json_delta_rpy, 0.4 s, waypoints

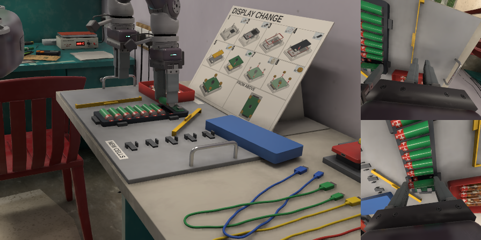R 488 35 56, 0 -14 -99, -6 99 -14, 64. L 410 183 87, -1 0 -100, -14 99 0, 16. Base. Camera 115 -939 363, 37 87 -33, 92 -38 4

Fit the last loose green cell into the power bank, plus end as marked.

{"right": {"position": {"x": -2.7, "y": 3.8, "z": -14.9}, "rotation": {"roll": 1.5, "pitch": -0.3, "yaw": -0.9}, "grip": 0.55}, "left": {"position": {"x": 0.5, "y": -9.5, "z": -13.8}, "rotation": {"roll": -0.8, "pitch": -0.4, "yaw": 0.0}}, "base": {"forward": 0.0, "left": 0.1, "turn_left": 0.0}}
